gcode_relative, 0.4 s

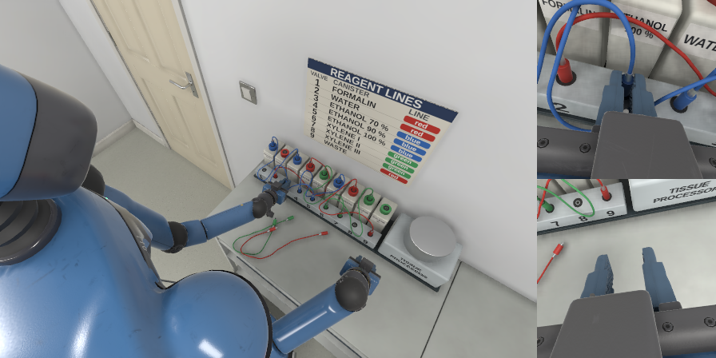R 465 -329 205, 67 0 -74, 0 -100 0, 34. L 636 100 75, 91 8 -41, 9 -100 0, 11. Base. Camera 107 -301 1065, 41 39 -82, 62 -78 -6

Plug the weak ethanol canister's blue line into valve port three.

T2 G91 G1 X0.3 Y0.2 Z16.0 A0.2 B-1.9 C0.1 S0.3
M100 (base) 0.4 -0.2 0.0
